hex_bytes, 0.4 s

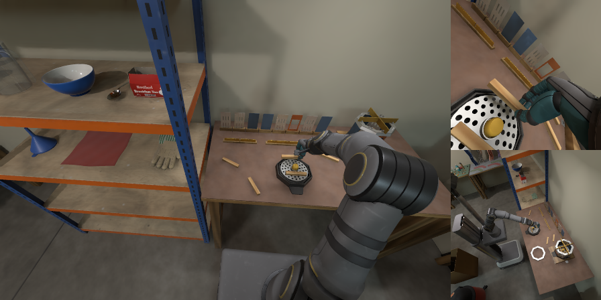R 317 591 513, 1 100 1, 7 -1 100, 10, tips 13 28 105, 17 50 106, 4 51 105. Base. Camera 667, 0 73 68, 100 0 0

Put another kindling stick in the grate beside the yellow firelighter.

7B07C58C48117FB800FFF80B7F47FF800800800800800800800800800
